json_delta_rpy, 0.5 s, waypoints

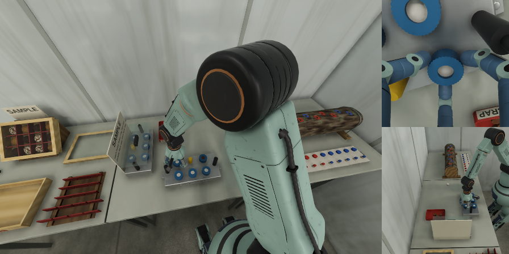R 370 177 885, -1 0 -100, 83 55 -1, 40, tips 0 -27 147, 25 14 147, -24 14 147. Base. Camera 48 190 1519, 63 -17 -75, -25 -97 0

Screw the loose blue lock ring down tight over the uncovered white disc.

{"arm": {"position": {"x": -0.1, "y": -0.2, "z": 0.2}, "rotation": {"roll": -0.4, "pitch": 0.0, "yaw": -63.2}, "grip": 0.15, "thumb": {"thumb_x": 0.0, "thumb_y": 11.1, "thumb_z": -4.0}, "index": {"index_x": -13.9, "index_y": -8.2, "index_z": -5.9}, "middle": {"middle_x": 13.9, "middle_y": -8.3, "middle_z": -6.1}}, "base": {"forward": -0.1, "left": 0.2, "turn_left": 0.0}}
